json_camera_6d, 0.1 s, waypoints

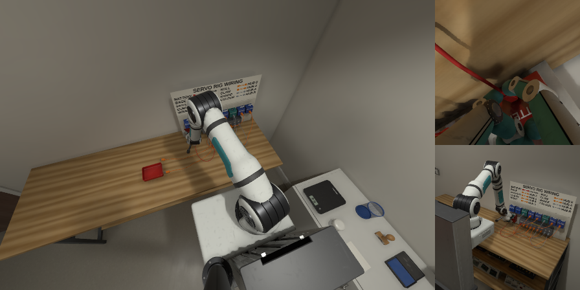R -191 -54 1128, -21 -7 98, -25 -96 -12, 35, tips 0 28 100, 8 -8 147, 16 19 107, -16 17 107, -10 -8 147. Camera 949, 0 -57 -82
{"arm": {"position": [-0.191, -0.054, 1.128], "rotation": [-0.944, 0.274, -0.185, -0.254, -0.959, -0.123], "gripper": 0.035, "thumb": [0.000, 0.028, 0.100], "index": [0.008, -0.008, 0.147], "middle": [0.016, 0.019, 0.107], "ring": [-0.016, 0.017, 0.107], "little": [-0.010, -0.008, 0.147]}}

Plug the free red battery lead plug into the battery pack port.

{"arm": {"position": [-0.193, -0.066, 1.131], "rotation": [-0.945, 0.269, -0.187, -0.246, -0.960, -0.137], "gripper": 0.036, "thumb": [0.000, 0.028, 0.100], "index": [0.001, 0.005, 0.142], "middle": [0.016, 0.020, 0.107], "ring": [-0.016, 0.019, 0.107], "little": [-0.003, 0.004, 0.142]}}
